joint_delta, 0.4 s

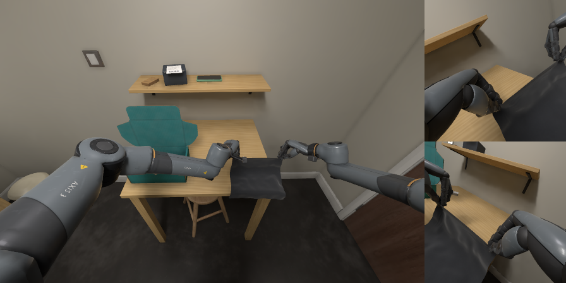R joints 48 70 -81 68 -1 26 100, 659 -333 882, 12 40 -91, 91 31 26, 0, tips 16 40 124, 24 49 124, 6 52 127, -13 48 121. L joints 76 25 -103 76 12 -34 115, 659 -118 883, 19 -29 -94, -94 22 -26, 0, tips 13 -41 124, 24 -49 125, 6 -51 125, -13 -47 121. Torso joints 689. Base. Head 0 42. Camera 134 0 1451, 74 0 -67, 0 -100 0

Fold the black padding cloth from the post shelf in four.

R439551556589515469460500t506532485i499483492m500488494r500500500 L487531509575452447520500t507470486i498519491m500509495r500499500 B500500500 E499500
